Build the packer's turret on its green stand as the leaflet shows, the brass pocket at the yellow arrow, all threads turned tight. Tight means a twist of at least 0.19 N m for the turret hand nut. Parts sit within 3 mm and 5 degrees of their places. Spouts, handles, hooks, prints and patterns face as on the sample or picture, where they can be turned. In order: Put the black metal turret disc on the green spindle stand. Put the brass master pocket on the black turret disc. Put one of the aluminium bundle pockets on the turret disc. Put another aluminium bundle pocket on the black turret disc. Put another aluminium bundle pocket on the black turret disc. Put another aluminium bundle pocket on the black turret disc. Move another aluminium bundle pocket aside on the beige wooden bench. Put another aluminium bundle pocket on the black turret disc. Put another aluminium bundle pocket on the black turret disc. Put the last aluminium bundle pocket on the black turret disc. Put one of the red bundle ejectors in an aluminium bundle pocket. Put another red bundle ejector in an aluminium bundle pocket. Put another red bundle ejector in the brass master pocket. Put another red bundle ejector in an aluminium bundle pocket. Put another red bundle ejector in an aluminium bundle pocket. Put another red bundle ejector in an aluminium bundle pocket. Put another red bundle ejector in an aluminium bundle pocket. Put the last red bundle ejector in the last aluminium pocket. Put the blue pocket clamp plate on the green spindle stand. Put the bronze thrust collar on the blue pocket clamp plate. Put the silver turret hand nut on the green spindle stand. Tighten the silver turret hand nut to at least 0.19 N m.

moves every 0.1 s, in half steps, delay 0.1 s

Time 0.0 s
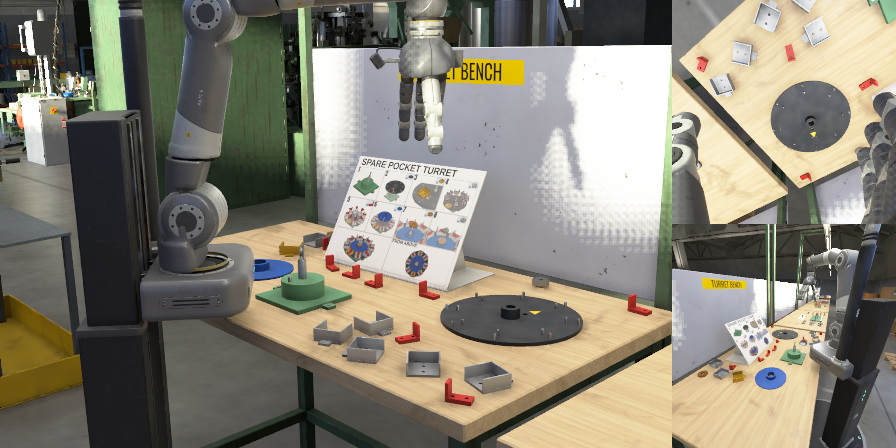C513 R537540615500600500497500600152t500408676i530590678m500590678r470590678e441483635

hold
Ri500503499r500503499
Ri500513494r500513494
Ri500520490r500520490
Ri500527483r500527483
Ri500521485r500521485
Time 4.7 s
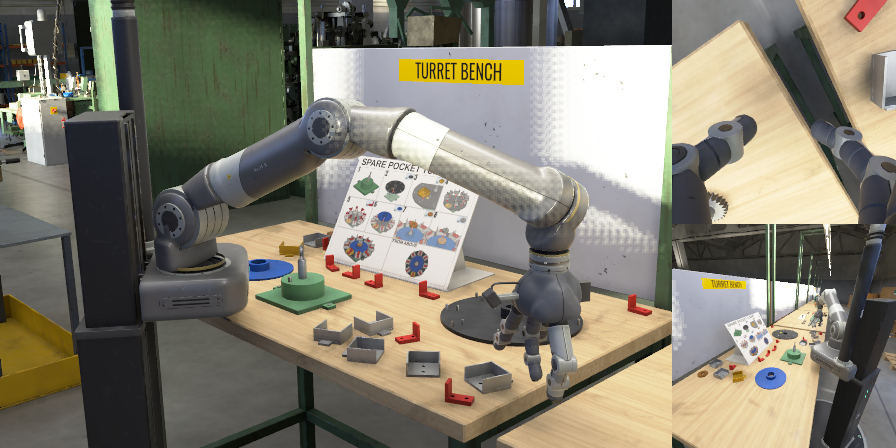C513 R574625539500600500486500599051t500462675i530623659m500536678r470623659e496534596

B486499566
B485499571
R500498500 B484499574
B484499576
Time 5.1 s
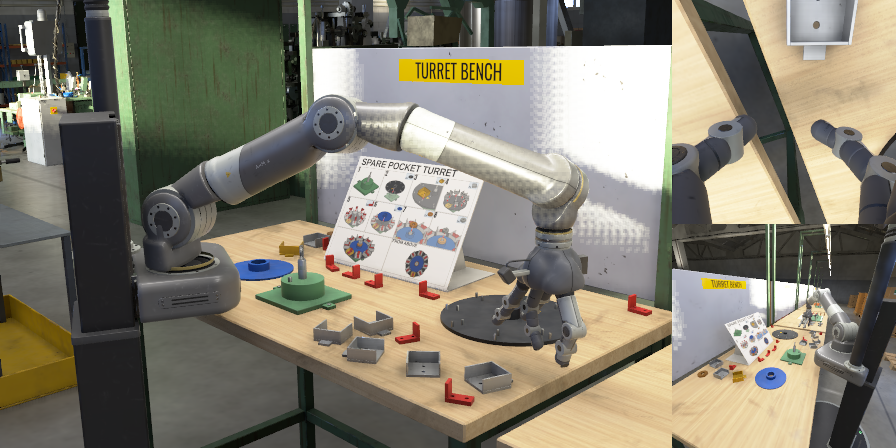C513 R584625572500600500467500594051t500462675i530623659m500536678r470623659e497534613

R499500502 B484499574
B485499570
B486499565
R501500498 B488499558
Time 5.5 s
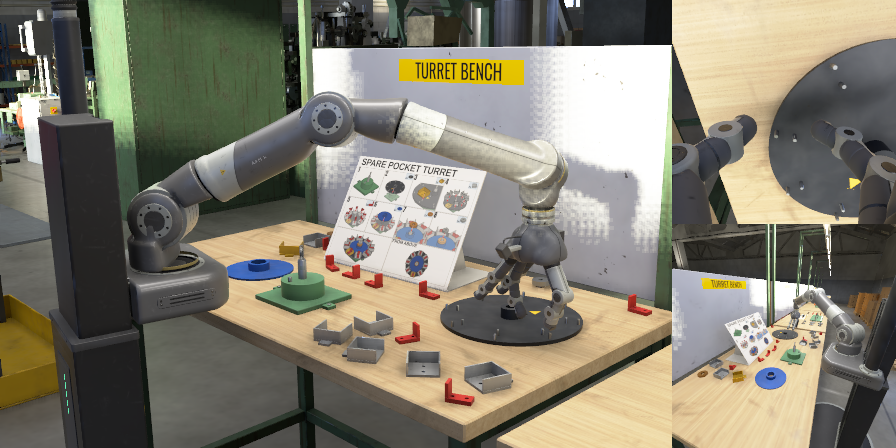C513 R587625613500600500446500584051t500462675i530623659m500536678r470623659e493534633

B490499548
B492500537
R500500496 B494500525
B497500513
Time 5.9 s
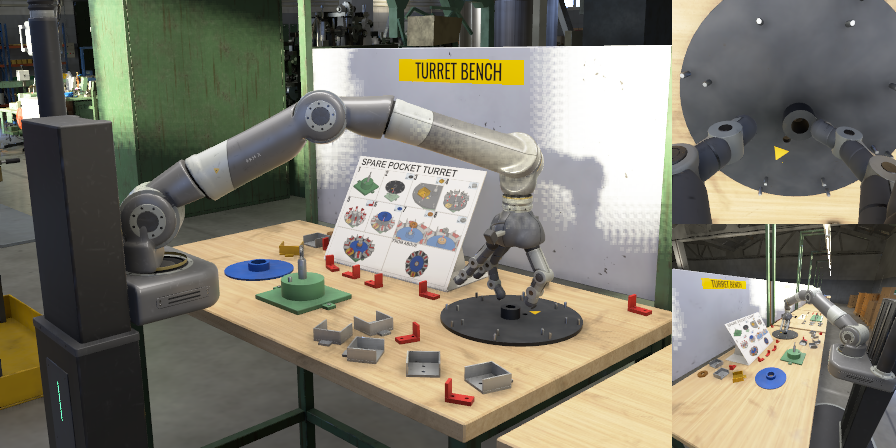C513 R584625640500600500434500575051t500462675i530623659m500536678r470623659e488534645

R500500496
hold
hold
hold
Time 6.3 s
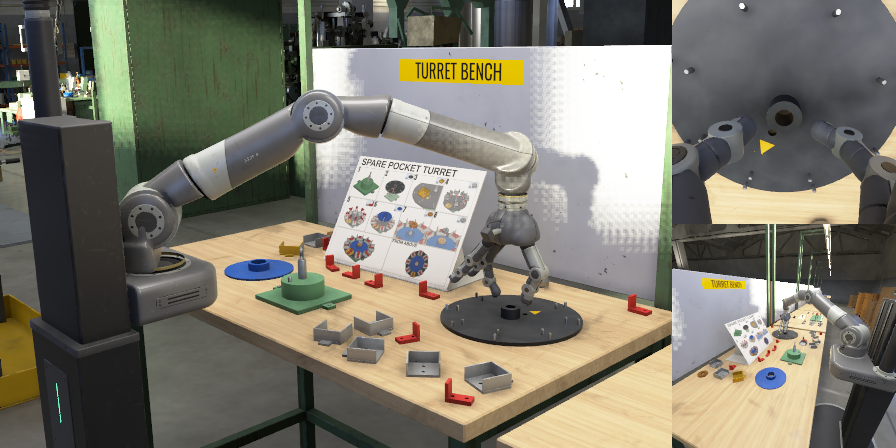C513 R583626643500600500433500574051t500462675i530623659m500536678r470623659e487534646

R499522502
R499544502
R499542502
R499524502
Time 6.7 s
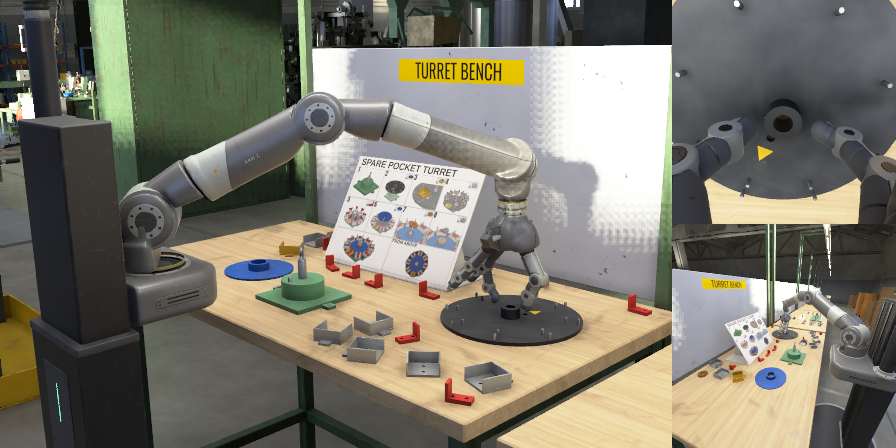C513 R583630643500600500432500574051t500462675i530623659m500536678r470623659e488535646

R500510500
R500504500
hold
hold
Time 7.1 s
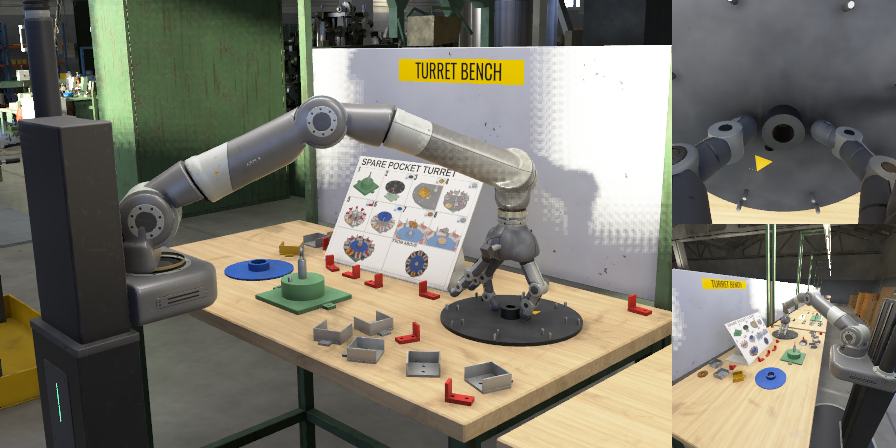C513 R583634643500600500433500574051t500462675i530623659m500536678r470623659e489536646

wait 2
Rt500504500i500502498m500496500r500502498
hold
Rt500504500m500496500
Rt500504500m500496500
Rt500504500m500496500
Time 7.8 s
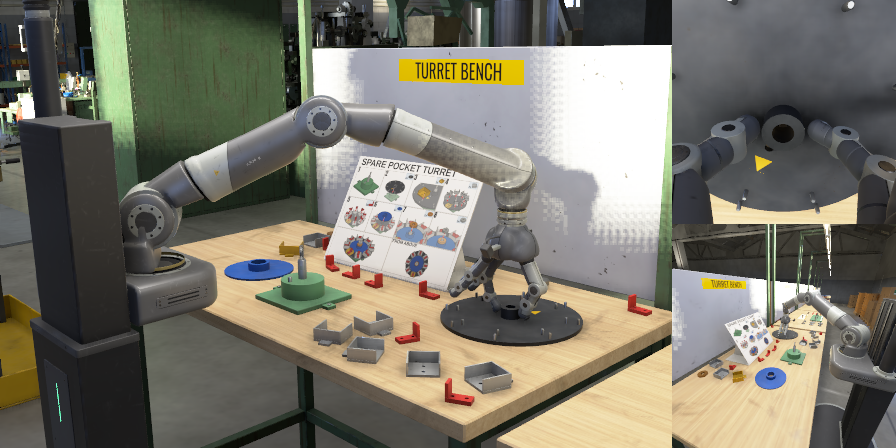C513 R583634643500600500433500574044t500465675i530622660m500533678r470622660e489536646

Rt500504500m500496500
Rt500504500m500496500
Rt500504500m500496500
Rt500499500m500496500
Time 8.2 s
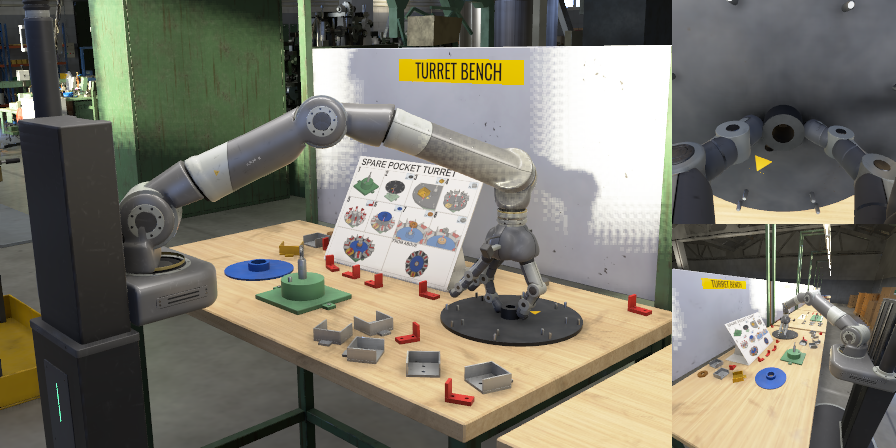C513 R583634643500600500433500574036t500469675i530622660m500528678r470622660e489536646

Rt500505499i500502498m500492498r500502498
Rt500517495i500499500m500475491r500499500
Rt500528489i500496503m500461481r500496503
Rt500530487i500494505m500457478r500494505
Rt500531487i500495504m500456477r500495504
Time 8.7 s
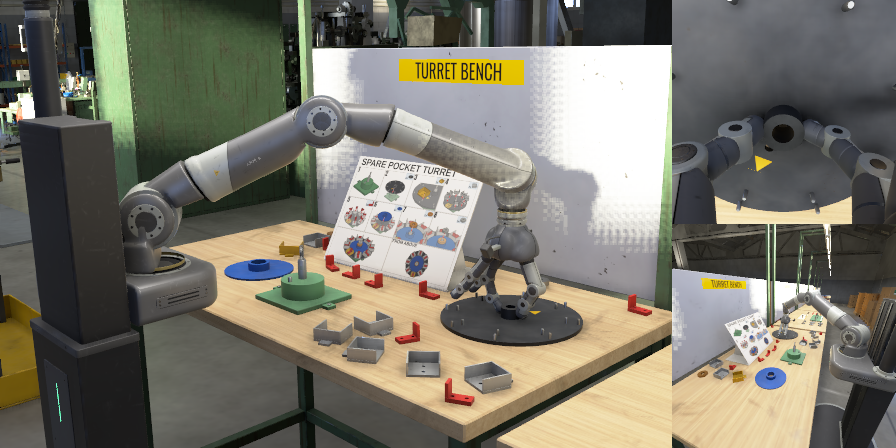C513 R583634643500600500433500574030t500471675i530617664m500525677r470617664e489536646

R500494500i500496503r500496503
R500484500i500496503r500496503
R498470499
R497452501
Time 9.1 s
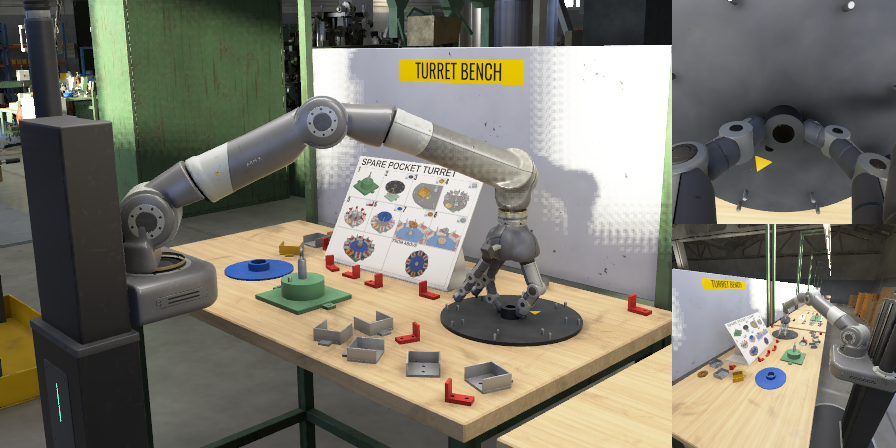C513 R583634643499600500433499574030t500472675i530611668m500525677r470611668e489537646

R497436501499504497500
R496420503501512498500
R489420504500520500500
R481422507500526500500i500499501m500455476r500499501
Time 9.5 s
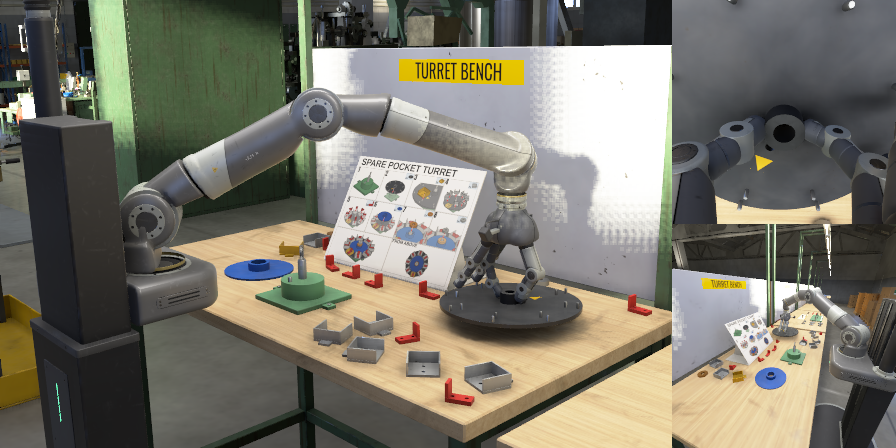C513 R583623643500600500436500577030t500473675i530609669m500526678r470609669e486532646

R470432512500532500500
R461438517500534500500
R450450520500536500500
R444464524500536500500
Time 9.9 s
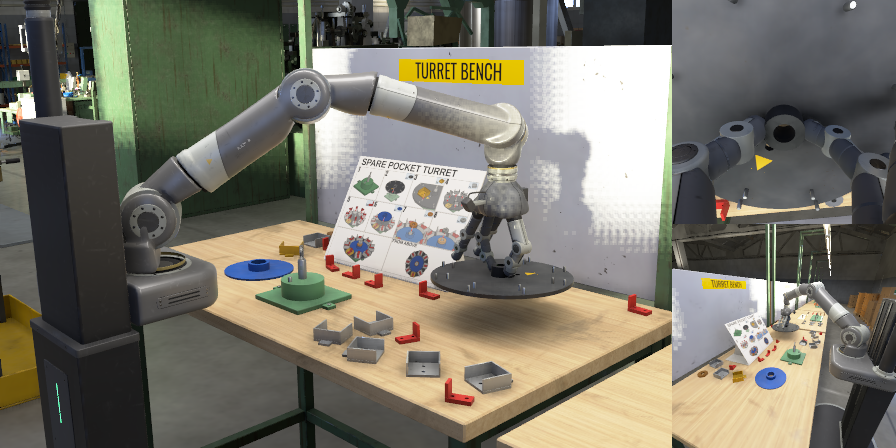C513 R577610645500600500455500589030t500473675i530608670m500526678r470608670e480522649

R441474525502536501500
R442480523502536501500
R446482520499536502500
R448482521499536502500e458468526
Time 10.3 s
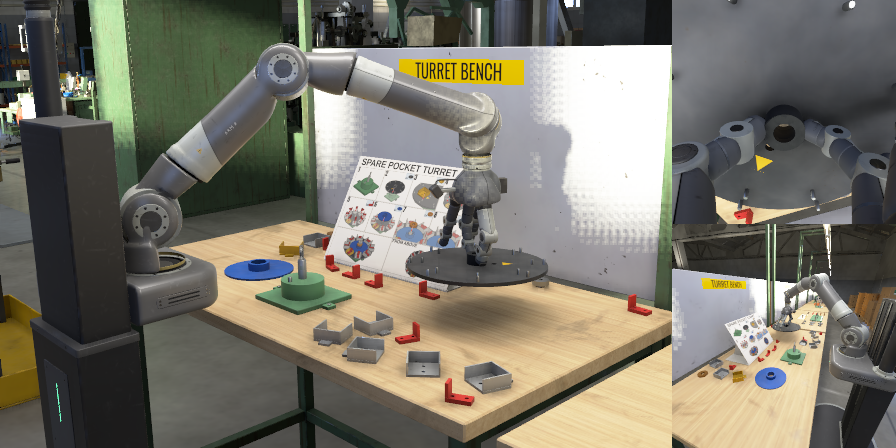C513 R565606651501600501481499598030t500473675i530608670m500526678r470608670e469511653

R448482521500536500500
R448482521500538500500
R448482519502538501500
R450482520502536501500
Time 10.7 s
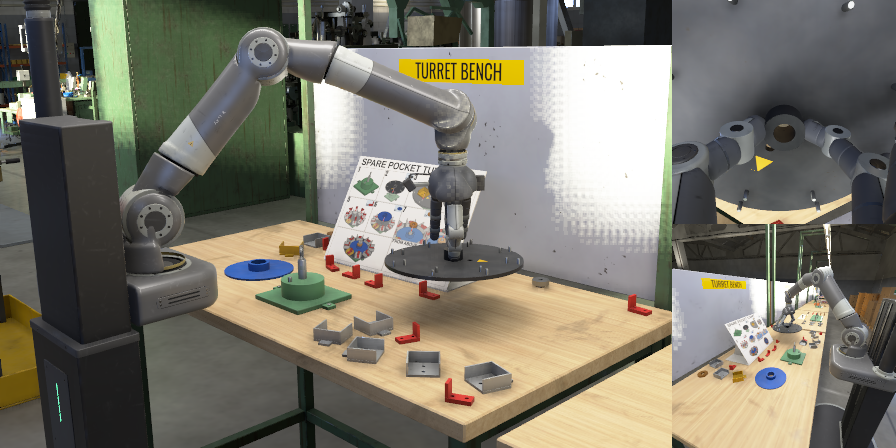C513 R554604655501600500510499600030t500473675i530608670m500526678r470608670e460503658

R452482521500536500500
R452482521499536502500
R451484519499536502500
R451484519500536500500
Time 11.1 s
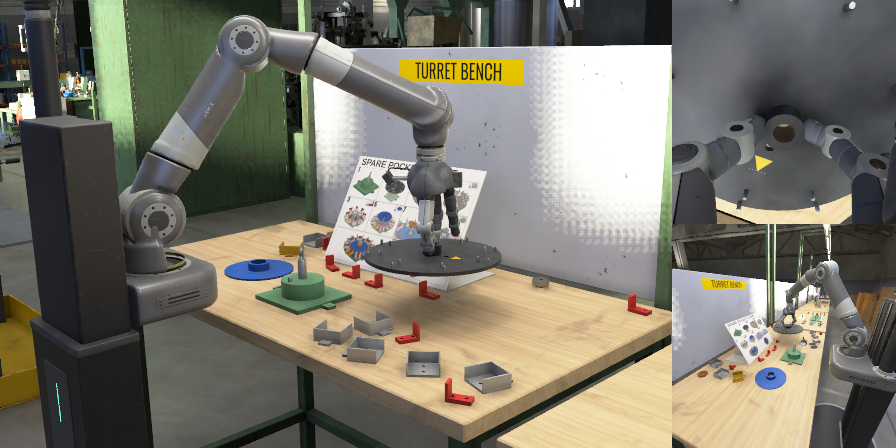C513 R543603660501600501537499593030t500473675i530608670m500526678r470608670e451498660

R453482519502536501500
R453482519500536500500
R453484519500536500500
R451484519500536500500
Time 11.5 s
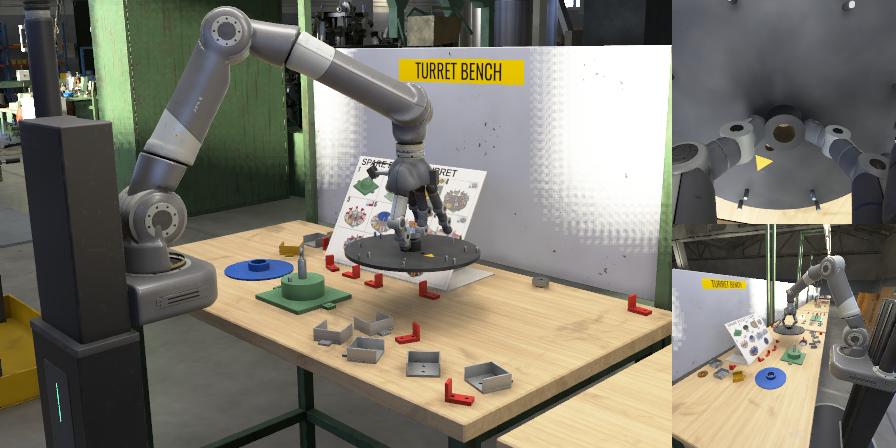C513 R533601664501600501562499579030t500473675i530608670m500526678r470608670e441493661

R453482519500536500500
R453482519502536501500
R452482521502536501500
R451484519500536500500
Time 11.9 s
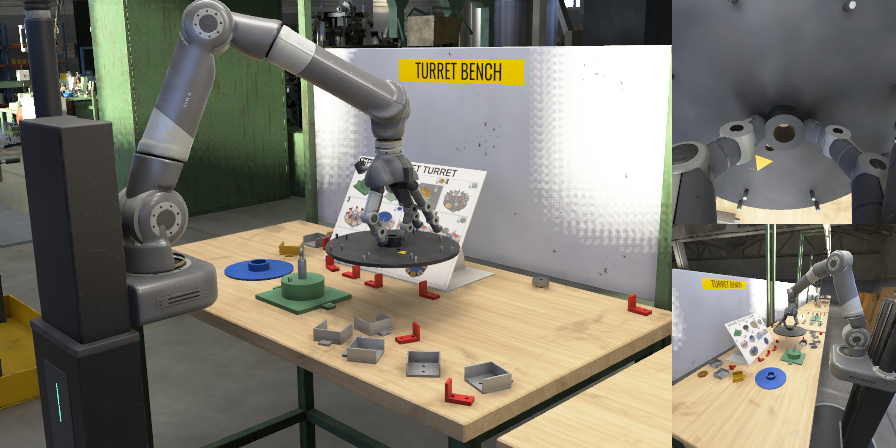C513 R523600669501600501581498558030t500473675i530608670m500526678r470608670e432489660

R450484520500538500500
R450484520500538500500
R450482520499536502500
R448482521499536502500
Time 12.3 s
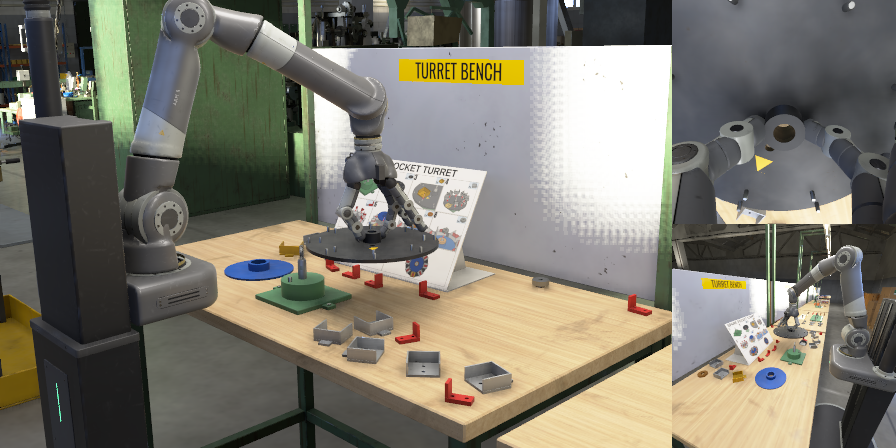C513 R512598673502600501594498533030t500473675i530608670m500526678r470608670e423486656

R448482521500536500500
R447482523500536500500
R445482522502536501500
R444484524502536501500
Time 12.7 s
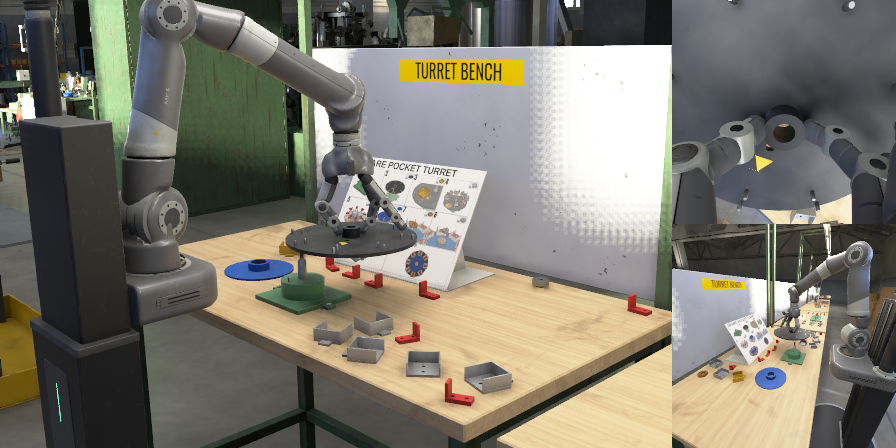C513 R501596678502600500600498506030t500473675i530608670m500526678r470608670e415483649

R444482524500536500500
R445482522500532500500
R447484523500530500500
R448488519500528500500
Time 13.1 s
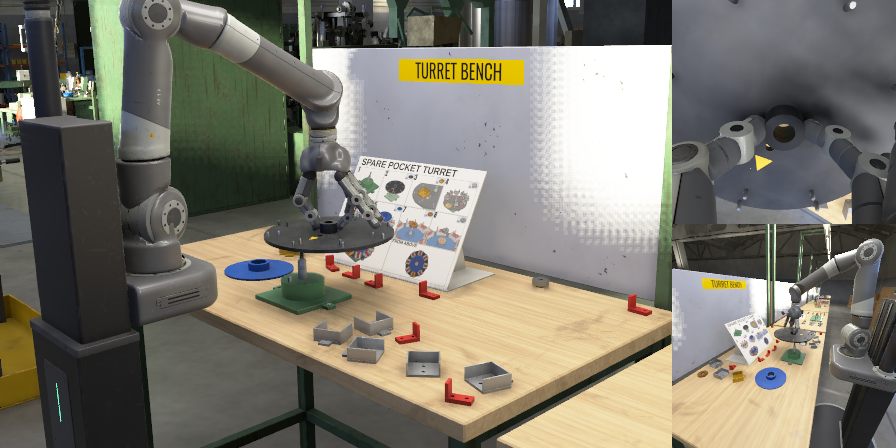C513 R489594683503600500598497479030t500473675i530608670m500526678r470608670e408482641

R453492519500524500500
R458496518501520503500
R464504516501518503500
R474512512500514500500
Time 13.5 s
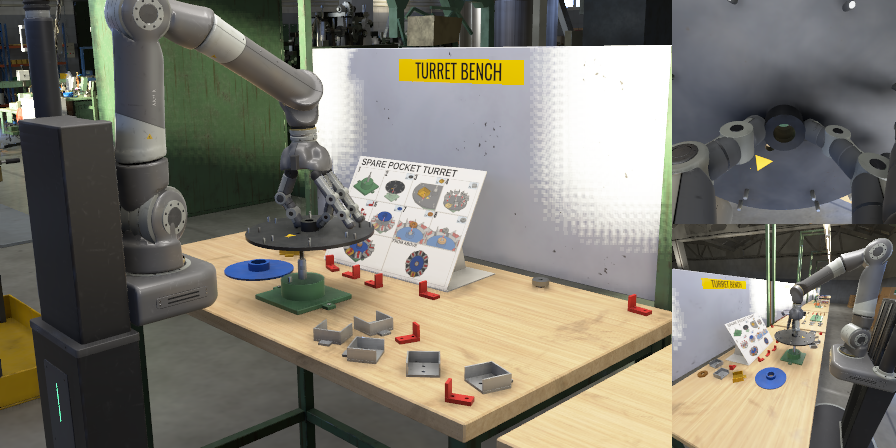C513 R479594687502600499592497461030t500473675i530608670m500526678r470608670e405482636

R483514507500508500500
R490510502
R496504500500502500500
R498498499
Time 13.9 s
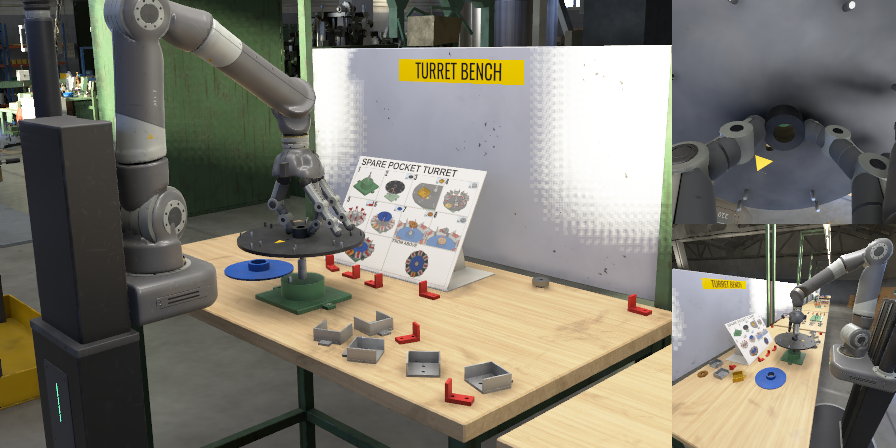C513 R475599689502600499589498454030t500473675i530608670m500526678r470608670e405482637

hold
hold
hold
hold
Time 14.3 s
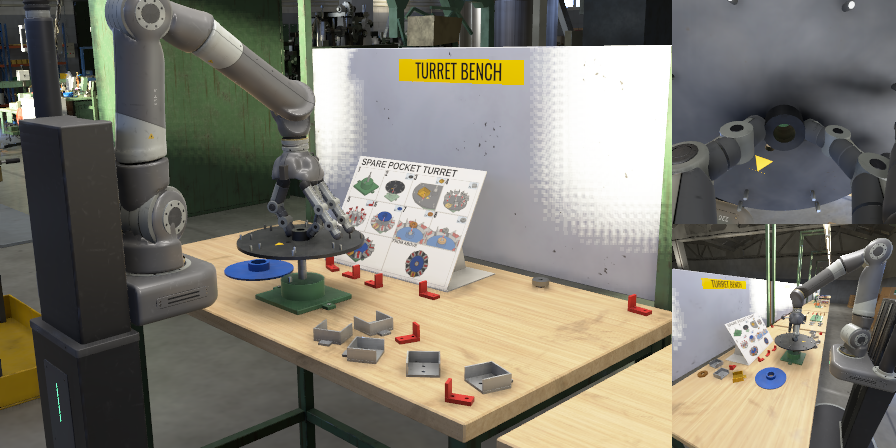C513 R474600689502600499589498454030t500473675i530608670m500526678r470608670e405482637

R500504500
R500520500
R498526499
R498522499497500501500
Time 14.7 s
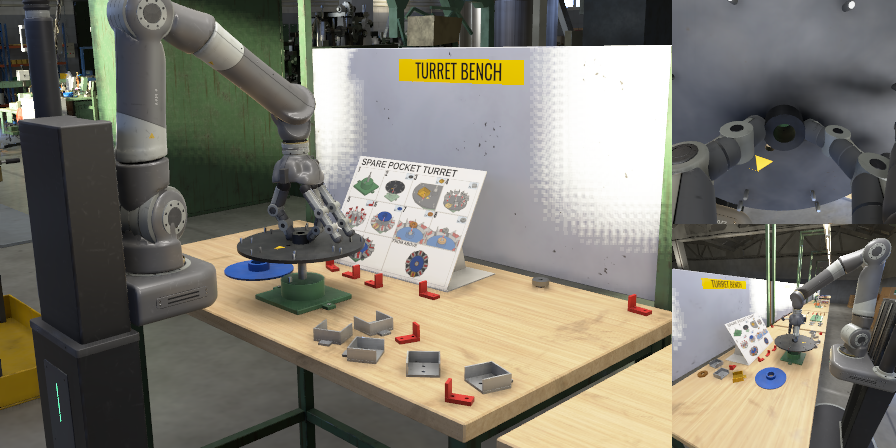C513 R474603689502600499589498454030t500473675i530608670m500526678r470608670e406482639

R498516499
R500508500
R500498500
hold
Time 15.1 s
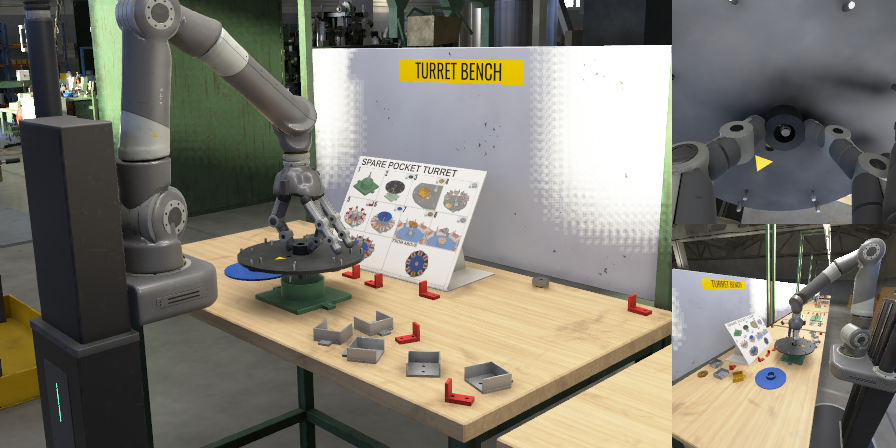C513 R474609689501600497589498454030t500473675i530608670m500526678r470608670e408482643

hold
hold
hold
R499492497
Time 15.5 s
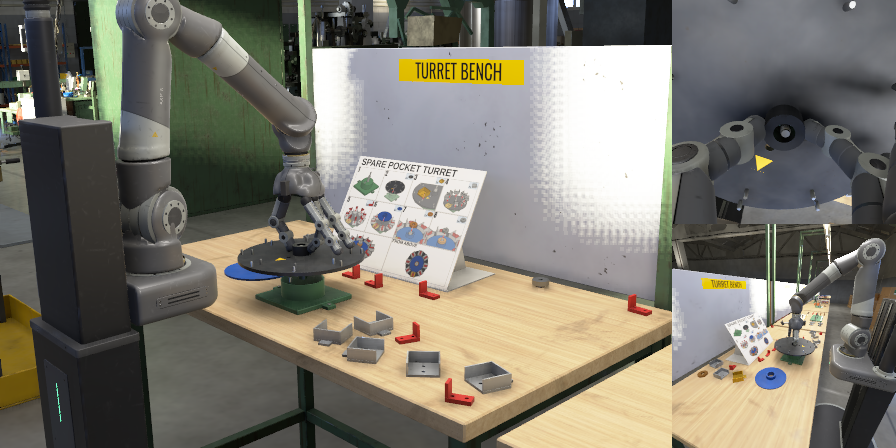C513 R474609689502600498589498454030t500473675i530608670m500526678r470608670e408482643

R499492497497500501500t500529488m500454475
R501496498
R500500500
R500502500
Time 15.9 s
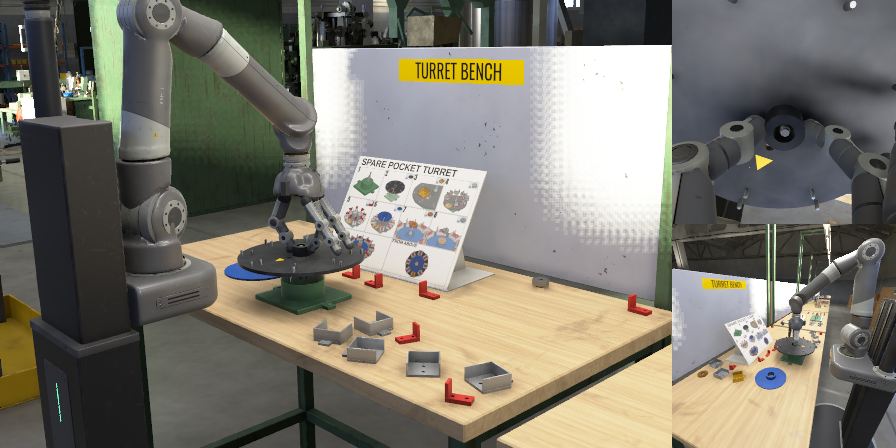C513 R475609689501600497589497454030t500472675i530608670m500526678r470608670e409482644

R498502499
R498502499
R498502499
R500502500
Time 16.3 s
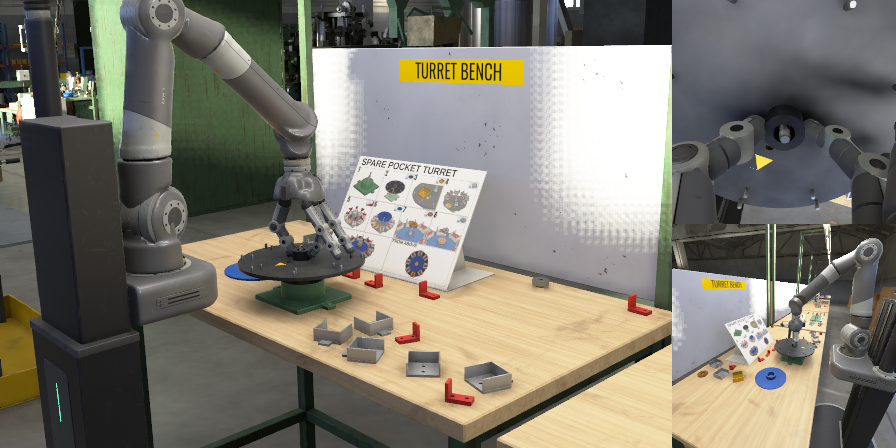C513 R475612689501600496589497454030t500472675i530608670m500526678r470608670e410482646

R500502500
R498502499
R498502499
R498502499
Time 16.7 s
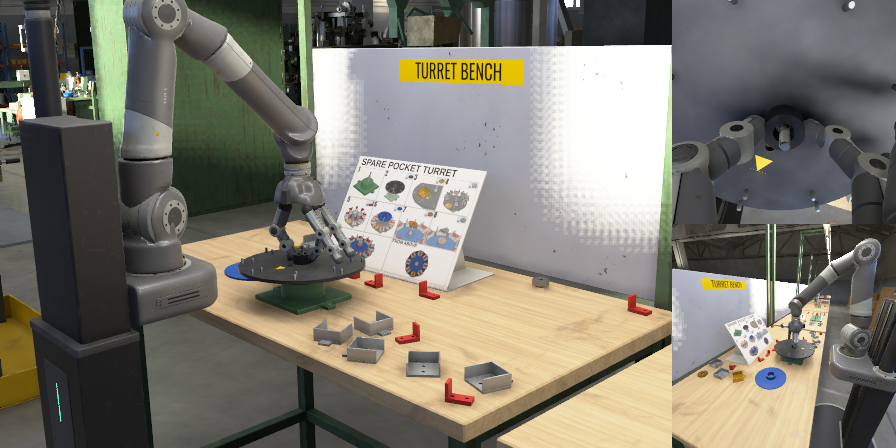C513 R475614689501600496589497454030t500472675i530608670m500526678r470608670e411483647

R500502500
R500502500
R498502499
R498502499
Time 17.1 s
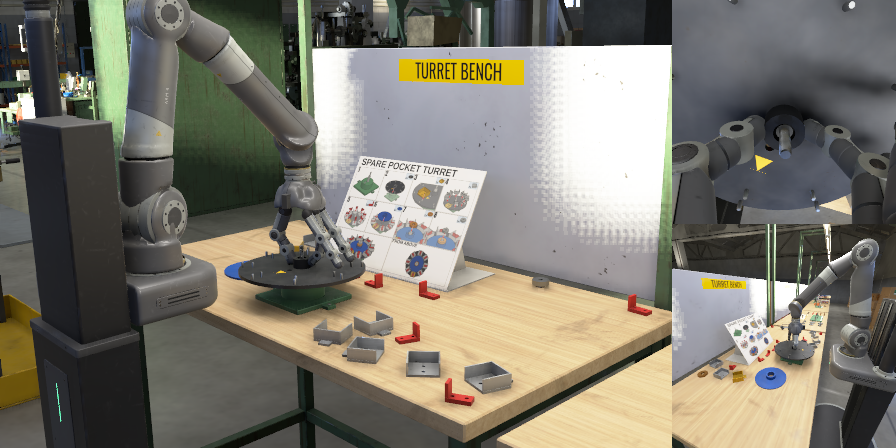C513 R475617689501600496589497454030t500472675i530608670m500526678r470608670e412483649

R500502500
R500502500
R498502499
R498502499
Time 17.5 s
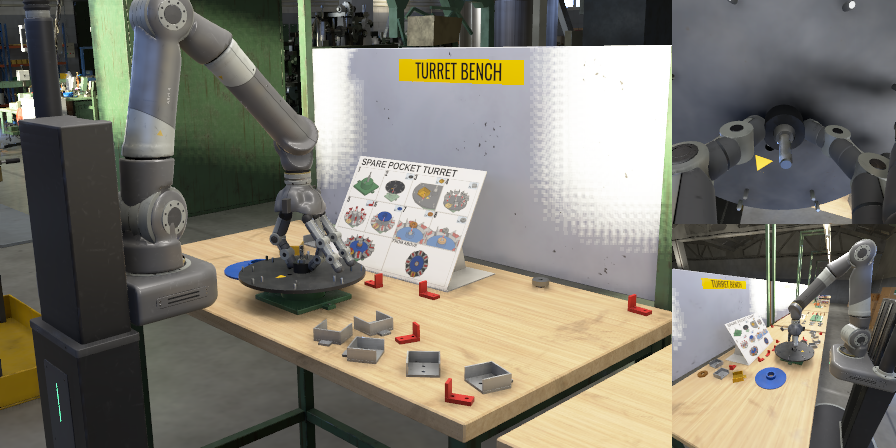C513 R475619689501600496589497454030t500472675i530608670m500526678r470608670e413483651

R500502500
R500502500
R498498499
R498498499
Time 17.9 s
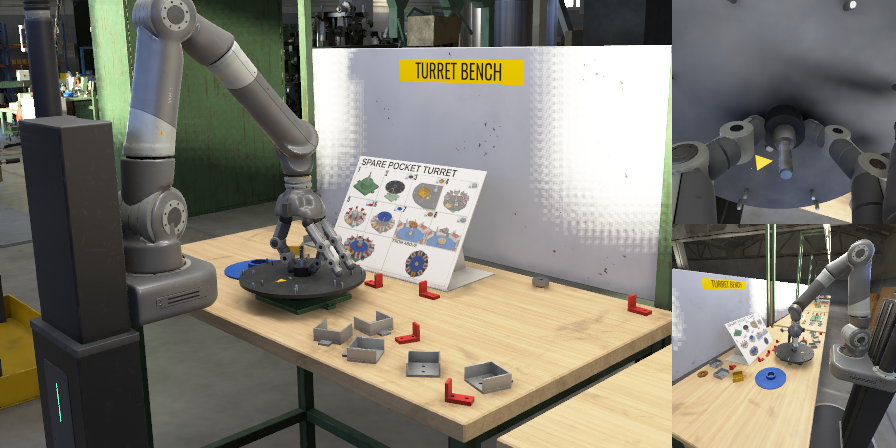C513 R475621689501600496589497454030t500472675i530608670m500526678r470608670e414484653

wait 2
R498504499t500518494m500470488
Rt500503499m500494499
R500502500t500499500m500501500
R500500500t500497500m500502500
Rt500497500m500503500
R500498500t500494500i500503498m500506500r500503498
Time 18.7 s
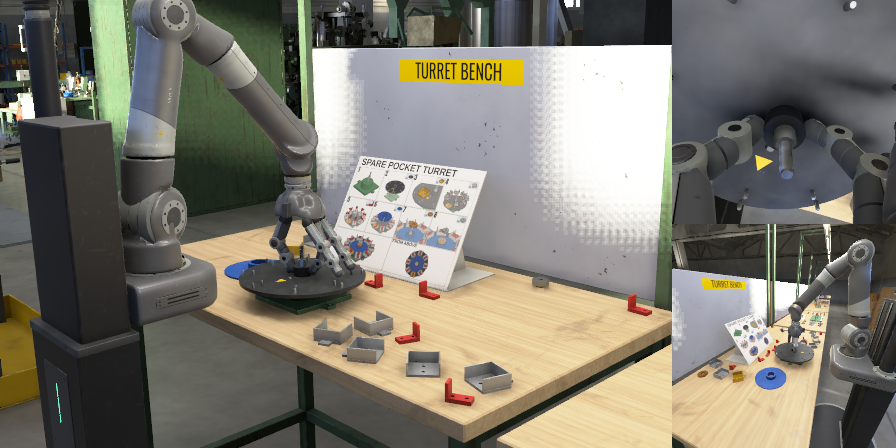C513 R475621689501600497589497454035t500470675i530608670m500528678r470608670e414484653

R500492500t500490500i500509493m500509499r500509493
R498482499t500493501i500512491m500507500r500512491
R498466499t500495500
R501454498t500498500
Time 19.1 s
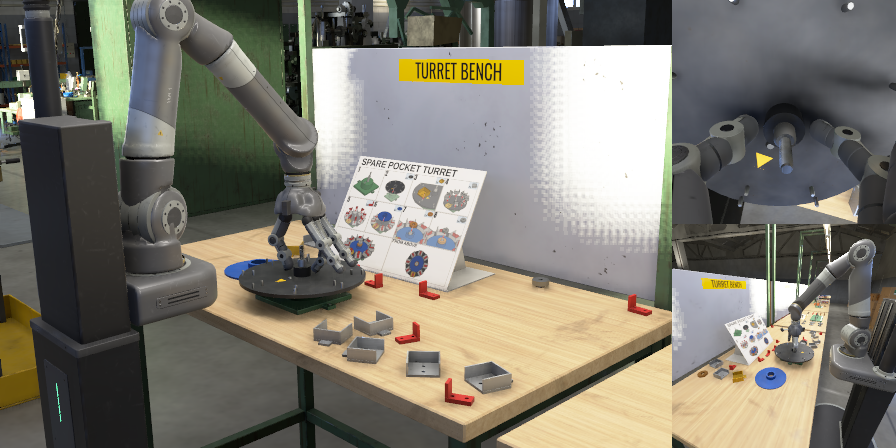C513 R474619689501600496589497454050t500462676i530614666m500536678r470614666e413483651

R500462500i500505495r500505495
R500478500i500505495r500505495
hold
R502498501i500503497r500503497
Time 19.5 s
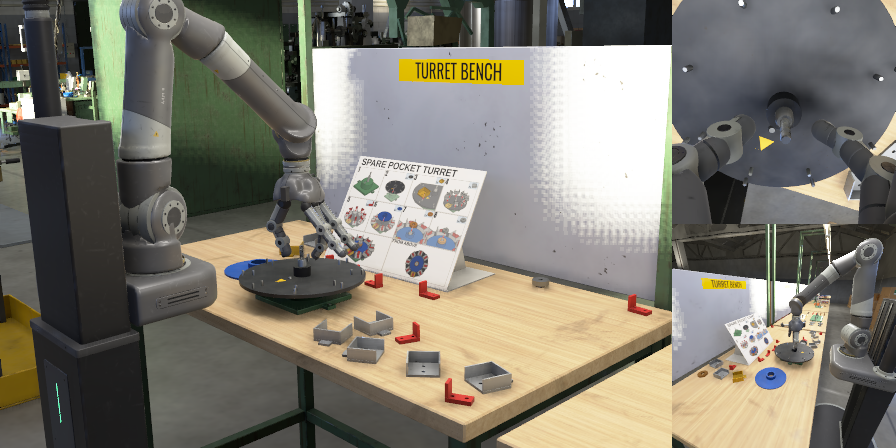C513 R474612689501600497589497454053t500461676i530619662m500537678r470619662e410482645

hold
R500500500i500503497r500503497
Ri500509492r500509492
Rt500492503i500505496m500508502r500505496
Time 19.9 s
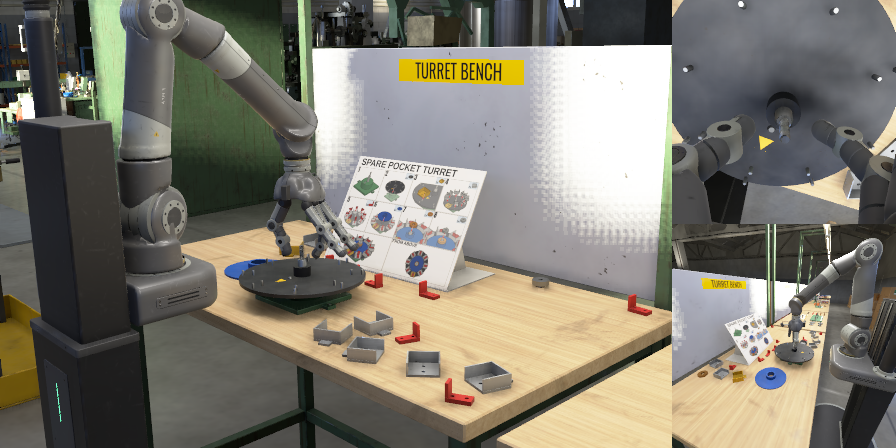C513 R474612689501600496589497454053t500460676i530617663m500537678r470617663e410482646

Rt500475506i500495504m500524504r500495504
Rt500458503i500478514m500541502r500478514
Rt500456497i500477515m500541498r500477515
Rt500470495i500478511m500525496r500478511
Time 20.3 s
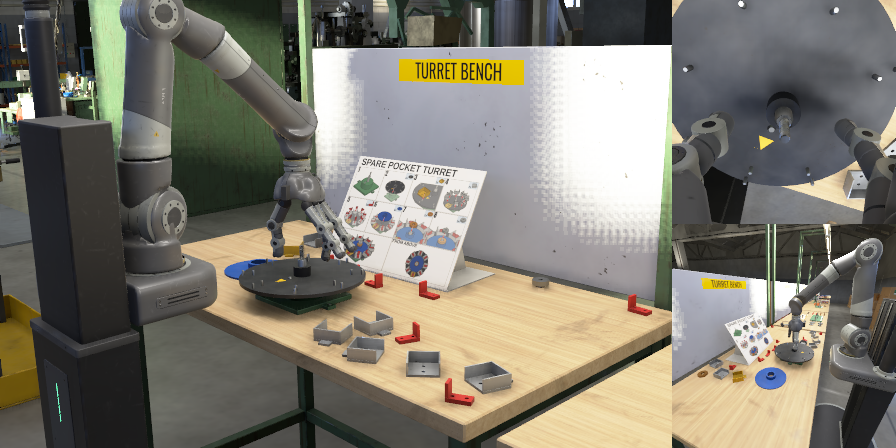C513 R474612689501600496589497454115t500431681i530607670m500569682r470607670e410482646

Rm500514497
Rt500492497m500507498
Rt500496499
R500496500t500501499i500495500m500496499r500495500
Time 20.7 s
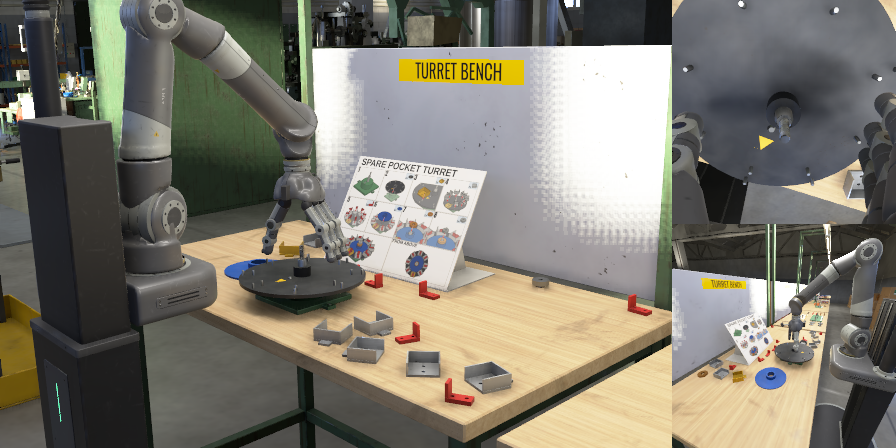C513 R474612689501600496589497454152t500409677i530591678m500590678r470591678e410482646

R500484504t500511500i500488500m500488500r500487500
R501472516i500488500m500488500r500488500
R502470541500496500500t500509499i500489500m500489500r500489500
R504476569500494500500t500507499i500489500m500489500r500489500
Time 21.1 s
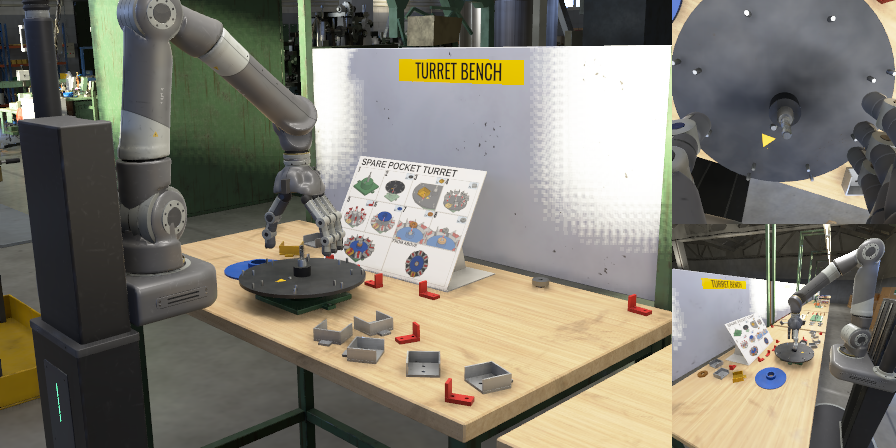C513 R475607691501600497589497454136t500418677i530578678m500578678r470578678e409482644

R507490592500494500500t500507500i500489500m500489500r500489500
R507502601502494501500t500507500i500489500m500489500r500489500
R506508603502492501500t500508500i500489500m500489500r500488500e521514577
R506508603502492501500t500508499i500489500m500489500r500488500
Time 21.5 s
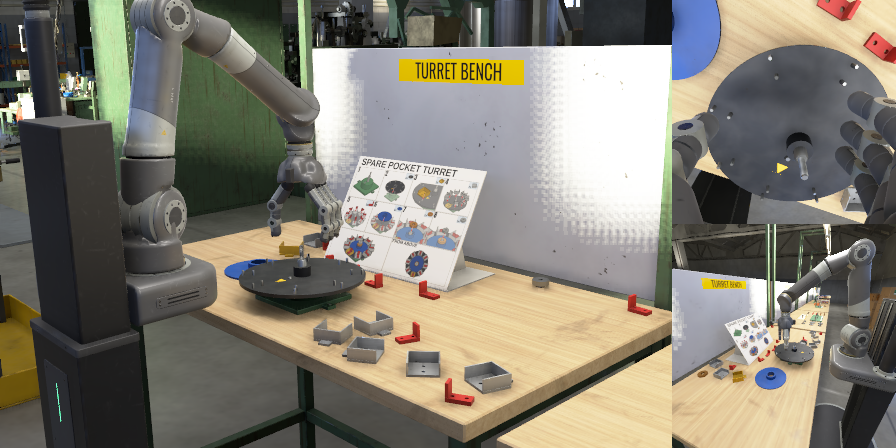C513 R476606711501600497591498459114t500426677i530565678m500564678r470564678e413484655

R505508605503492499500t500508499i500488500m500489500r500488500
R508508604503492499500t500509500i500488500m500489500r500488500
R509508602503490499500t500510500i500488500m500488500r500489500
R506508603502490501500t500511500i500495500m500495500r500495500
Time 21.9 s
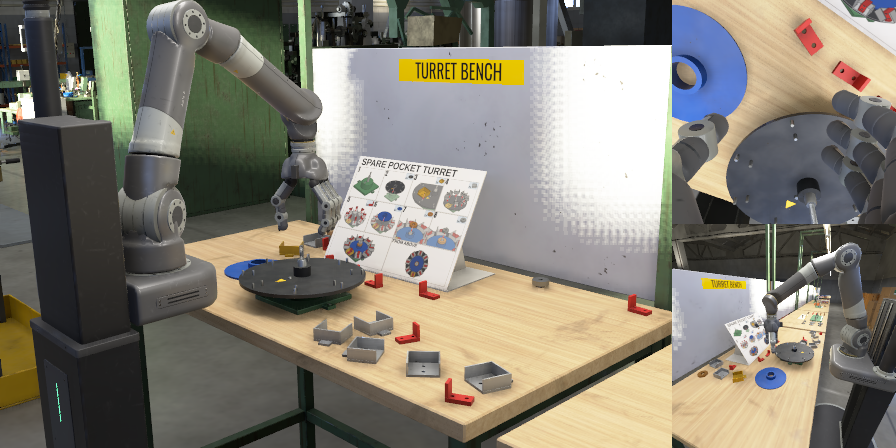C513 R477607734501600497593498464091t500436676i530550678m500550678r470549678e417489672

R506508603502490501500t500511500i500495500m500495500r500496500
R508508604504490500500t500510500
R506508603504490500500t500511500
R507506601503490499500t500507499i500495499m500495499r500495499
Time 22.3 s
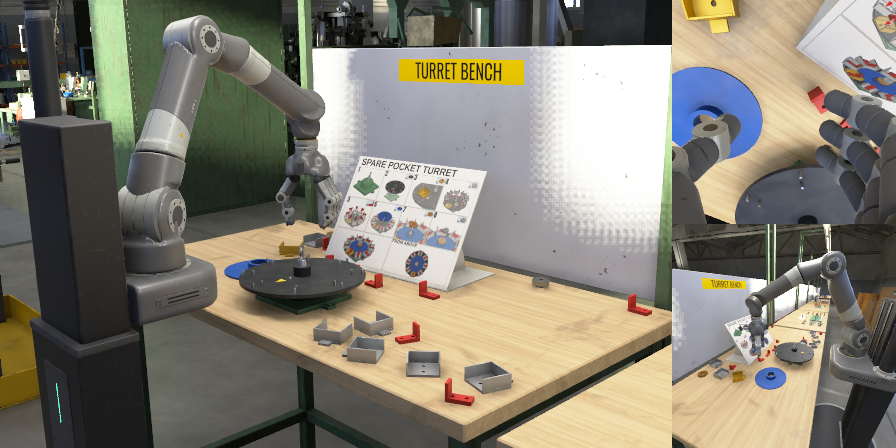C513 R479609757501600498596499472073t500448676i530544678m500544678r470545678e421497687

R506508603503490499500t500502500i500499500m500499500r500499500
R508508604503492499500t500506500i500497500m500497500r500497500
R509508602502492501500t500502500i500502500m500502500r500502500
R509508602504492502500t500501500
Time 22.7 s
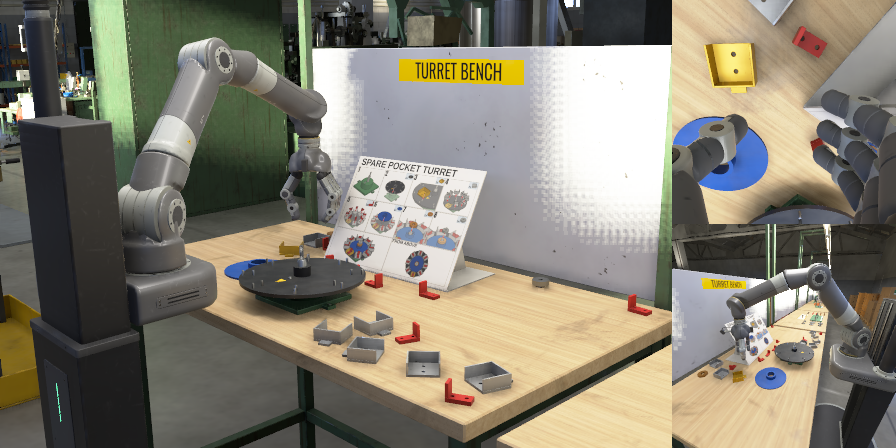C513 R480611780501600498598499478064t500454676i530542678m500542678r470542678e426508702

R508510599504492500500
R508512595503492499500
R505522582
R504534564503496499500
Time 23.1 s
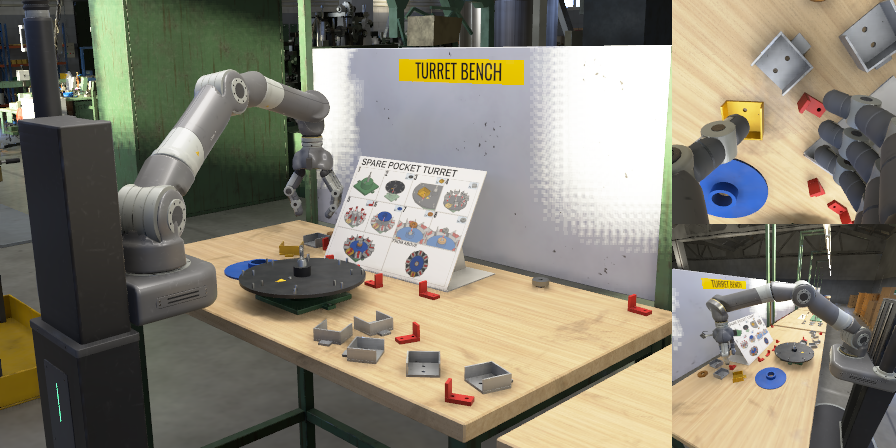C513 R481613801500600499599500484066t500455676i530544678m500544678r470544678e432526716

R505534540
R504528520
R502516505
hold
